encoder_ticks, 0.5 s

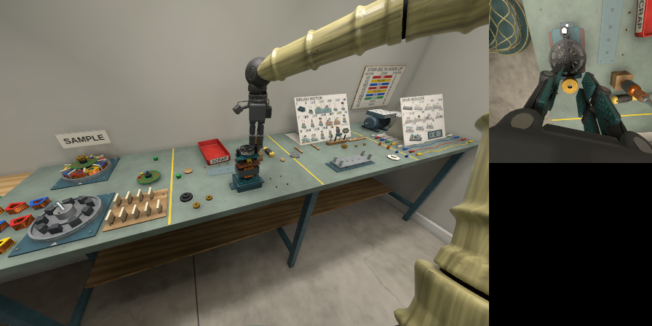R joints 156 30 29 104 141 71 142, 682 -222 206, 0 0 -100, 95 -31 0, 33. Torso joints 430. Base. Head -15 33. Camera 136 -25 479, 81 -22 -54, -27 -96 0
3826,2384,2378,3234,3657,2853,3667,33,430,0,0,2048,1872,2423

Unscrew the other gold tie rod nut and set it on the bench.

3756,2467,2503,3233,3556,2932,3147,0,430,0,0,2048,1870,2423
